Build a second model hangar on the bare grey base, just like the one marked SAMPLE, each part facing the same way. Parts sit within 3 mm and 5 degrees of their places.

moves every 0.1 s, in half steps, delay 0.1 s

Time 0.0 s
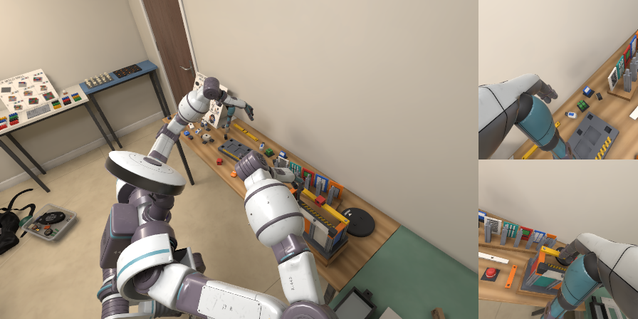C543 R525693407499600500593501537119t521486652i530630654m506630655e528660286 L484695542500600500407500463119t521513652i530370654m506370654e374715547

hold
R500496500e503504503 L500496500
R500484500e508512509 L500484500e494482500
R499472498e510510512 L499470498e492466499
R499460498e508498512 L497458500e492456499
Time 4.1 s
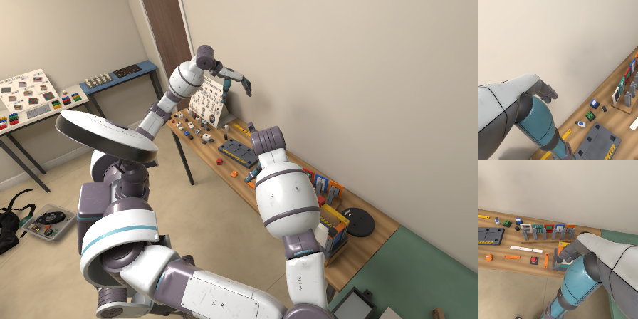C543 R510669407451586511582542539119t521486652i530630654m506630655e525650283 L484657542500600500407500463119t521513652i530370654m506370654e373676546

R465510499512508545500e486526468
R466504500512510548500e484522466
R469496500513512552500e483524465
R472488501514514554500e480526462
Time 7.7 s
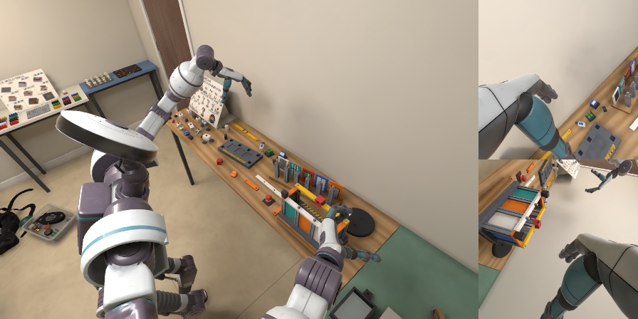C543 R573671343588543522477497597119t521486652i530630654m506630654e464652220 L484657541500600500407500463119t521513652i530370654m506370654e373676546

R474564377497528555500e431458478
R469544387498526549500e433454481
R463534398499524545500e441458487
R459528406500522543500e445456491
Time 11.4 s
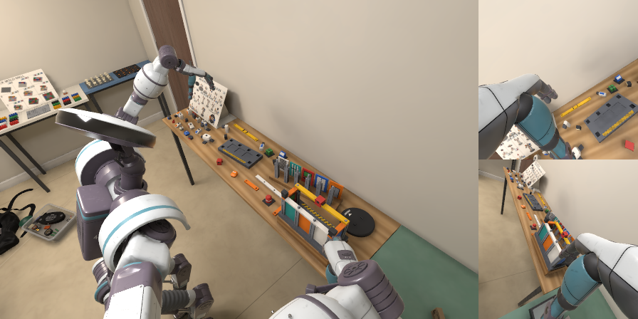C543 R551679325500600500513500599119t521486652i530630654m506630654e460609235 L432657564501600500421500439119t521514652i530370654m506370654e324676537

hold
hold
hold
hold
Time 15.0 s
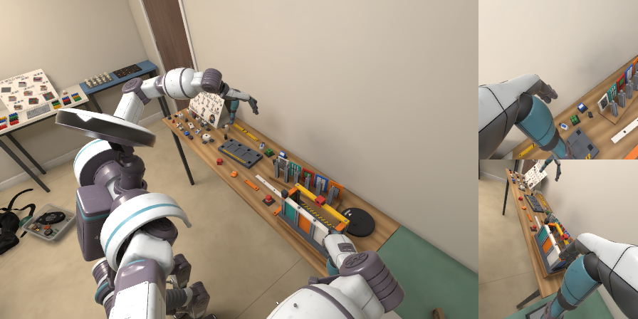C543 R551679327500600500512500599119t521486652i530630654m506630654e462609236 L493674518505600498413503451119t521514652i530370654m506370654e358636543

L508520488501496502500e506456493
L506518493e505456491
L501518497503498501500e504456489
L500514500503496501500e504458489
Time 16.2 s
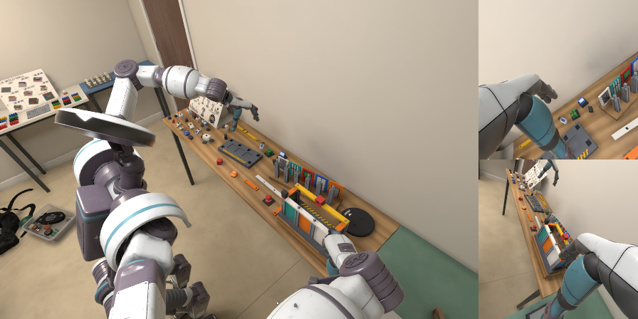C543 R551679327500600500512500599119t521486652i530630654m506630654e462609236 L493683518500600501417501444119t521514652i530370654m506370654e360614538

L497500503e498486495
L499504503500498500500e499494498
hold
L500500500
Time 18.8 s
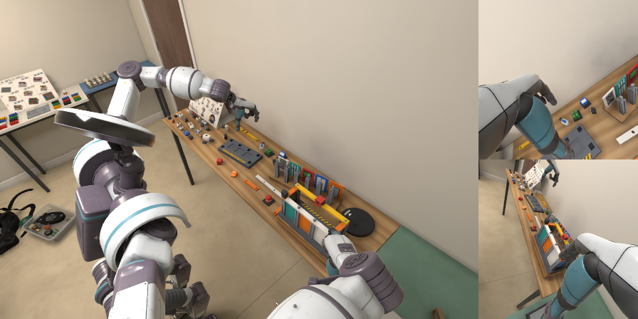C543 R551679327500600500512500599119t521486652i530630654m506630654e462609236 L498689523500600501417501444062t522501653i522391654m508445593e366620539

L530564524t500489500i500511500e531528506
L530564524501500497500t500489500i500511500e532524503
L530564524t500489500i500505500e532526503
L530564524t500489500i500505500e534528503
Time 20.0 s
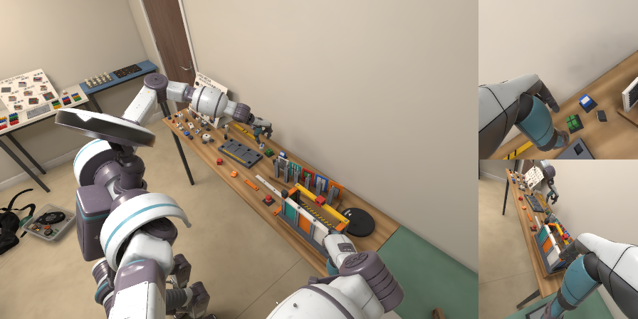C543 R551679327500600500512500599119t521486652i530630654m506630654e462609236 L517728538501600502417502444025t522475653i522414654m508446592e386637540

L527564521i499493501m500500502
L521560517
L514552511
L507544506
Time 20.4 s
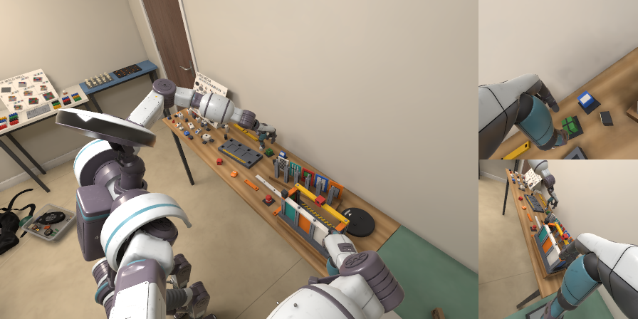C543 R551679327500600500512500599119t521486652i530630654m506630654e462609236 L523742543501600503417502444027t521474653i522409654m509446593e393644540

L503528501e510512498
hold
L500500500
hold
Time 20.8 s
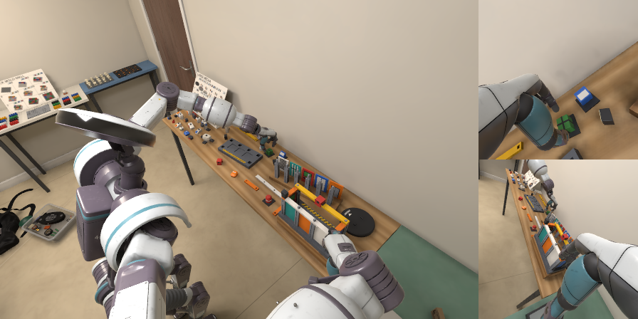C543 R551679327500600500512500599119t521486652i530630654m506630654e462609236 L524748544502600503417503444027t521474653i522409655m509446593e396648539

hold
L501514502
L501530502502500499500
L501538502
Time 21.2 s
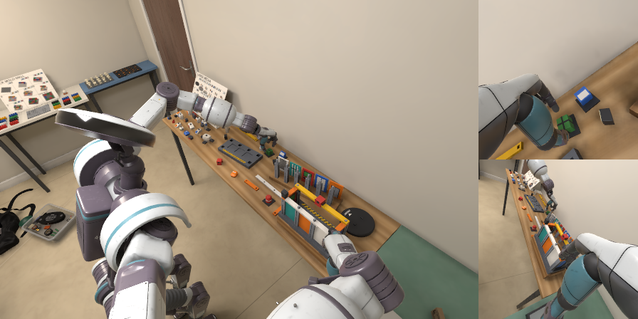C543 R551679327500600500512500599119t521486652i530630654m506630654e462609236 L524750544502600503417503444027t521474653i522409655m509446593e396650539

L501534502
L500522500
hold
hold
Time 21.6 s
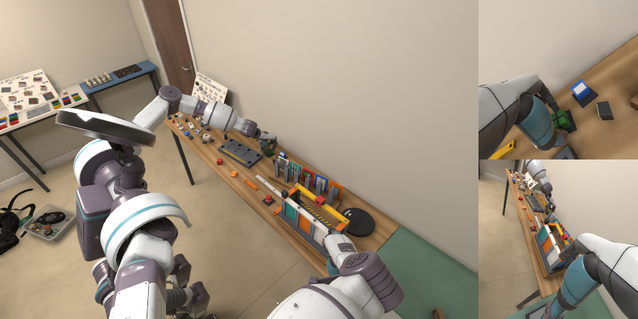C543 R551679327500600500512500599119t521486652i530630654m506630654e462609236 L524756544502600504417504444027t521474653i522409655m509446593e397653539

hold
Lt500497500i500501500
Lt500494500i500504500
Lt500494500
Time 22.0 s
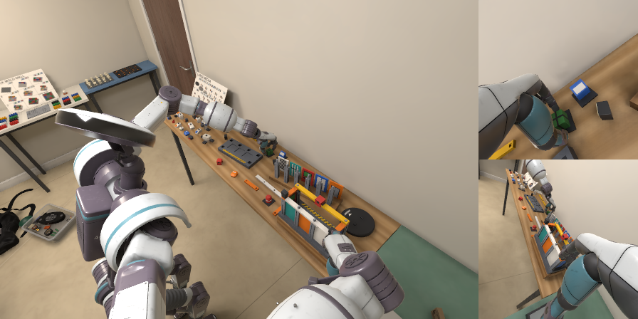C543 R551679327500600500512500599119t521486652i530630654m506630654e462609236 L524756544502600504417504444025t522473653i522410655m509446593e397653539

Lt500495500i501504500
Lt500496500i501504500
Lt500496500i501504500
Lt500496500i500504500
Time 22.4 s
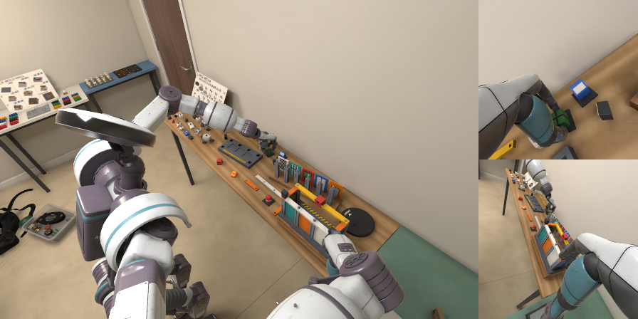C543 R551679327500600500512500599119t521486652i530630654m506630654e462609236 L524756544502600504417504444016t522466653i523415655m509446593e397653539

Lt500501500i500501500
Lt500498499i500502499m500500499
Lt500494498i500506498m500500496
L500498500t501491498i501508498
L497476499500498500500m500500496e498482501
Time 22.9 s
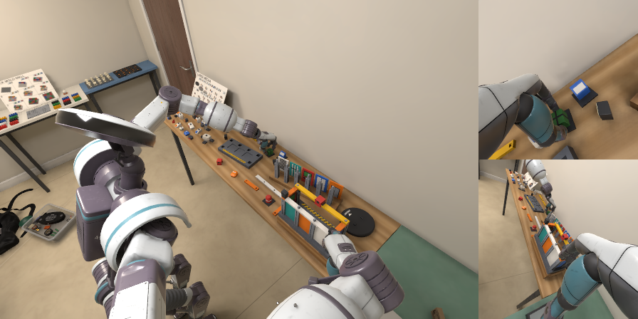C543 R551679327500600500512500599119t521486652i530630654m506630654e462609236 L524756544502600504417504444014t522465653i523417654m509446590e397653539

L488450498m500500496e486466504
L465438494500494500500m500500496e456460510
L435446487500488500500t500492498m500500496e435470515
L410466483500482500500m500500496e420482517
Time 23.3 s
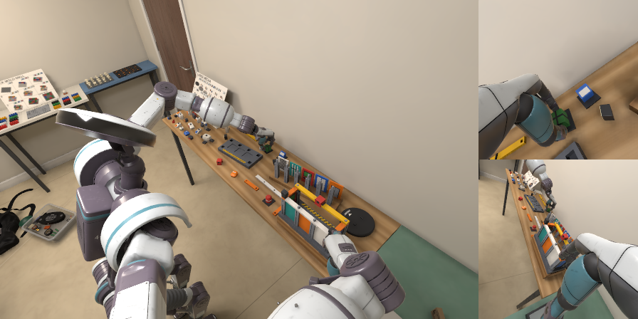C543 R552679327500600500512500599119t521486652i530630654m506630654e462609236 L519746543502600504419504441013t522465653i523417654m509446586e392647540

L398484481500478500500e419492515
L394494481498478501500m500500496e416494513
L398500481499478503500e425500509
L426514486499484503500e448508505
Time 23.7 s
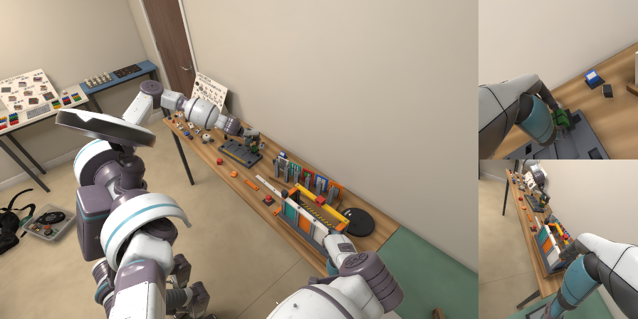C543 R551679327500600500512500599119t521486652i530630654m506630654e462609236 L495742539503600505431505428013t521464653i523417654m509445580e370645544

L457536491499492503500i501508499m500499498e479518502
L483530496499496503500
L496512500
hold
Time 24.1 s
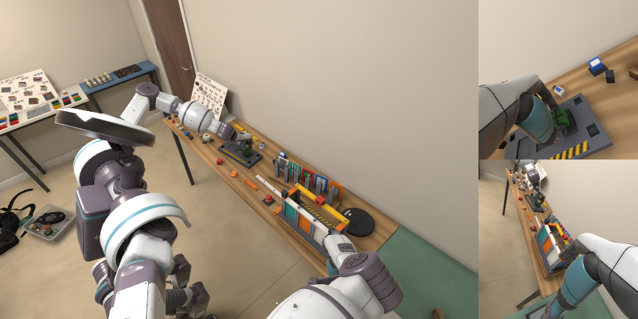C543 R551679327500600500512500599119t521486652i530630654m506630654e462609236 L490747538502600504434505425014t521464653i523417655m509444578e368647544

hold
L497502499496498500500
L498504501491498500500
L498504501488498498500
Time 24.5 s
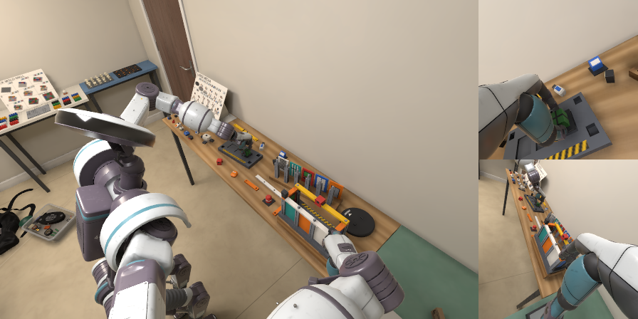C543 R551679327500600500512500599119t521486652i530630654m506630654e462609236 L489748538502600502435503424014t521464653i523417655m509444578e367648544

L497504499488498498500
L497508499491498500500
L500510500
hold
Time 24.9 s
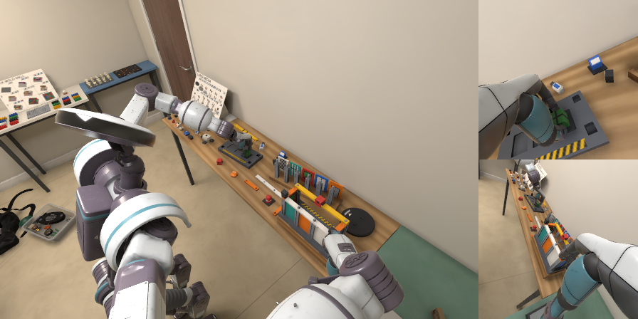C543 R551679327500600500512500599119t521486652i530630654m506630654e462609236 L489749537502600495435498424014t521464653i523417655m509444578e366649544

L502502504
L501500506
L500502509502500499500
L499504503506500499500
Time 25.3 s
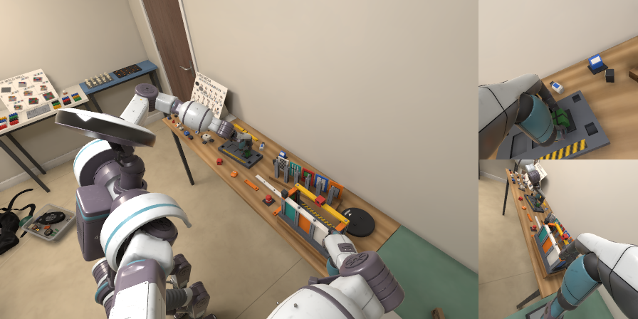C543 R551679327500600500512500599119t521486652i530630654m506630654e462609236 L489750539503600495435498424014t521464653i523417655m509444578e366649544

L498506496513500501500
L499508494516500502500
L500508491513500501500e517500499
L499506494509500500500
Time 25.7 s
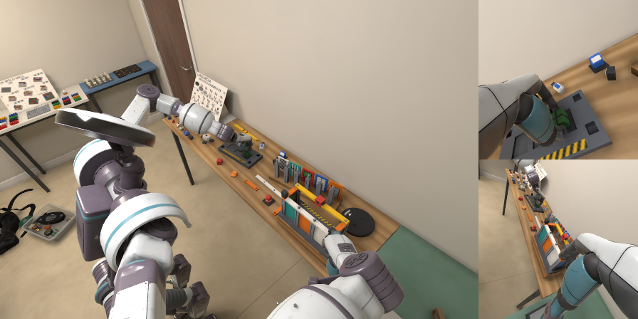C543 R551679327500600500512500599119t521486652i530630654m506630654e462609236 L489751538502600504435504424014t521465653i523417655m509444578e367650544

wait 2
Lt501494499i500506499
Lt500498500i500502500
Lt500501500i501500500
L500502500i500499500
Lt500501500
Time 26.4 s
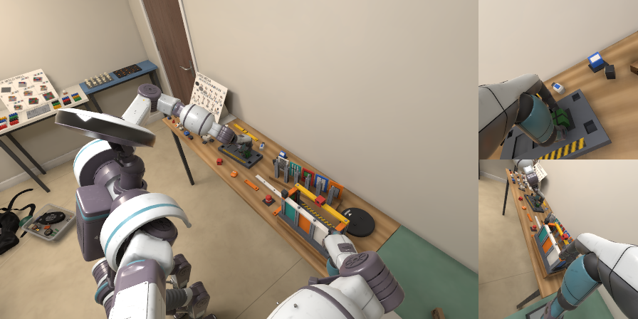C543 R551679327500600500512500599119t521486652i530630654m506630654e462609236 L489751538502600507435507424015t521466653i523416655m509444578e369650544

Lt500501500i500499500
Lt500503500i500497500
Lt500508500i499493499m500501504
Li499495499m500500507
Li499497500m500499509
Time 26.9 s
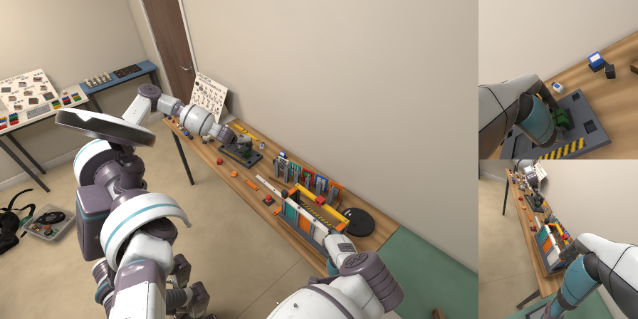C543 R551679327500600500512500599119t521486652i530630654m506630654e462609236 L489751538502600507435506424021t521470653i523412655m509445579e369650544

L500496500m500500508
L500474500m500501506
L502452495500502500500m500501504
L510448467500508500500e499474498
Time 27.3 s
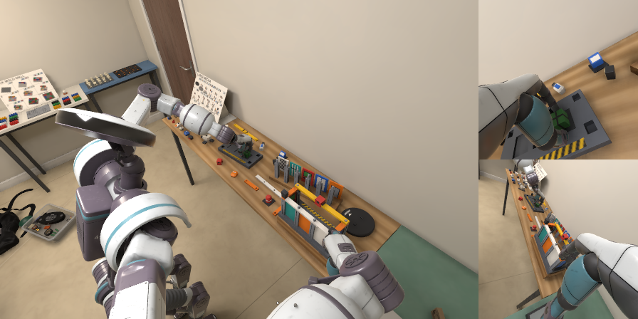C543 R551679327500600500512500599119t521486652i530630654m506630654e462609236 L489748538502600507435507424027t521474653i522409655m509446591e368648544

L519458437500514500500m500500502e518474496
L529476416500518500500e535482496
L530494404499520503500e546494495
L533498401499522503500e554498494
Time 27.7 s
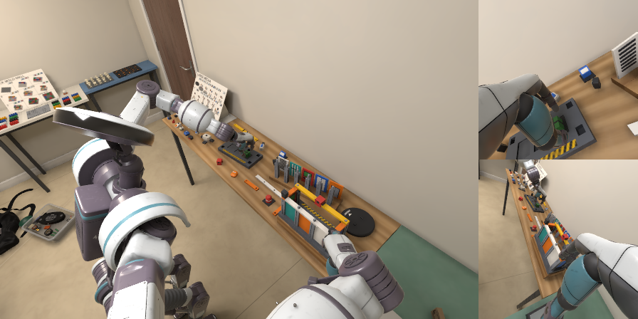C543 R551679327500600500512500599119t521486652i530630654m506630654e462608236 L492741526503600507429507430027t521474653i522409655m509446593e371644544

L531502401499522503500e558498492
L531498401498522501500e559496490
L532494403498520501500e562496486
L530500399498520501500e563498485
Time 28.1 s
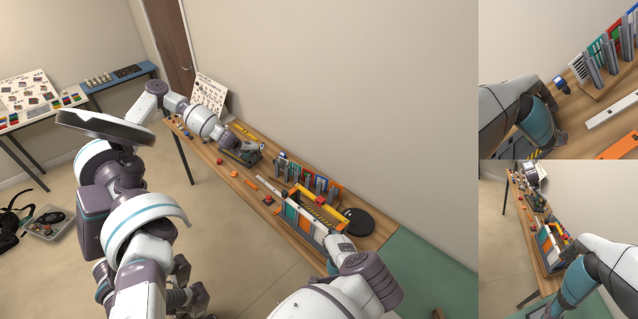C543 R551679327500600500512500599119t521486652i530630654m506630654e462609236 L500740502503600506417505444027t521474653i522409655m509446593e387644541

L533500401498522501500e566500482
L531502401498522501500e567502479
L532498403498522501500e567498478
L529500402498522501500e568500475
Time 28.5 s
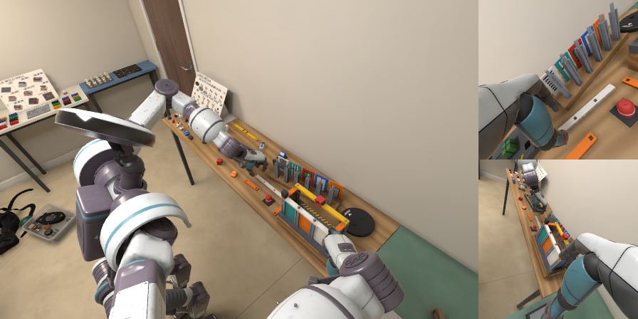C543 R551679327500600500512500599119t521486652i530630654m506630654e462609236 L506740483502600505411504456027t521474653i522409655m509446593e398643538

L531498401498522501500e567502473
L529502402498522501500e566502471
L529506411498520501500e566506467
L520522437498514501500e547518477
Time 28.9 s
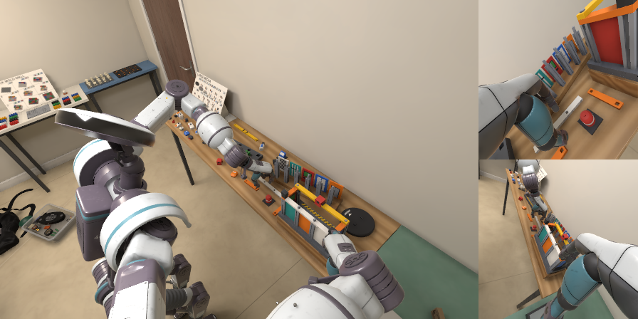C543 R551679327500600500512500599119t521486652i530630654m506630654e462609236 L513741460502600504404503473027t521474653i522409655m509446593e417644530

L512532467e526526489
L502526490499502498500e509520496
hold
L500500500
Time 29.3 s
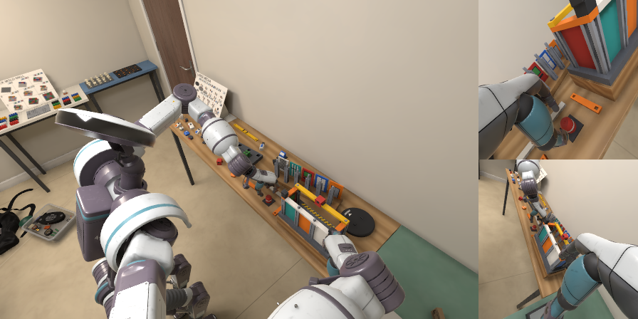C543 R551679327500600500512500599119t521486652i530630654m506630654e462609236 L516746453502600504403503477027t521474653i522409655m509446593e420647528

hold
hold
hold
L503504501499500498500
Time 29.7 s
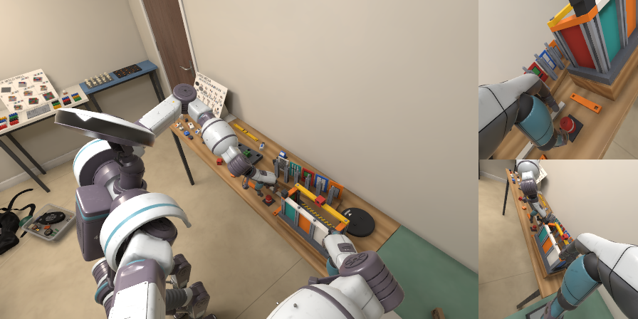C543 R551679327500600500512500599119t521486652i530630654m506630654e462609236 L516746453502600504403503477027t521474653i522409655m509446593e420647528

L506510499
L504524498499500498500
L502536499
L500542500e505528498
